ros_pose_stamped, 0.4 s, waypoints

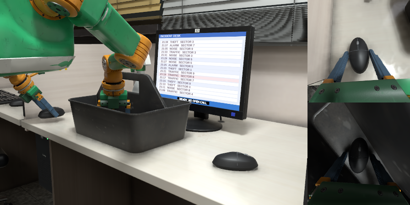R 364 80 21, 12 16 -98, 76 -65 -1, 69. L 330 447 35, 63 -1 -78, -1 -100 0, 60. Camera -232 -710 299, 69 70 -18, 72 -70 -1
right_pose: {position: {x: 0.3640, y: 0.0799, z: 0.0209}, orientation: {x: -0.903, y: -0.417, z: -0.088, w: 0.046}}
right_gripper: {position: 0.0690}
left_pose: {position: {x: 0.3301, y: 0.4469, z: 0.0349}, orientation: {x: 0.943, y: -0.004, z: 0.333, w: 0.002}}
left_gripper: {position: 0.0601}

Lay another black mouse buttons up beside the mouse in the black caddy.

right_pose: {position: {x: 0.3641, y: 0.0741, z: 0.1068}, orientation: {x: -0.916, y: -0.384, z: -0.107, w: 0.050}}
left_pose: {position: {x: 0.3437, y: 0.3872, z: 0.1054}, orientation: {x: 0.940, y: 0.143, z: 0.306, w: -0.046}}
left_gripper: {position: 0.0541}
